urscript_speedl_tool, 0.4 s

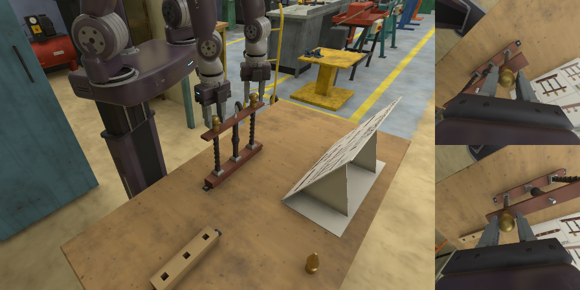R -26 380 632, 1 100 0, 81 -1 59, 38. L 110 380 778, -1 100 0, 100 1 2, 38. Base. Camera 629, -3 60 80, 100 5 0

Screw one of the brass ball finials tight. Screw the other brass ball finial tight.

speedl(in_tool([0.001, 0.000, 0.002, -0.01, -0.02, -2.01]), a=5) # right
rq_move(152) # right
speedl(in_tool([0.000, 0.001, 0.000, 0.00, -0.01, -2.01]), a=5) # left
rq_move(151) # left
set_base([0.000, 0.000, 0.000])
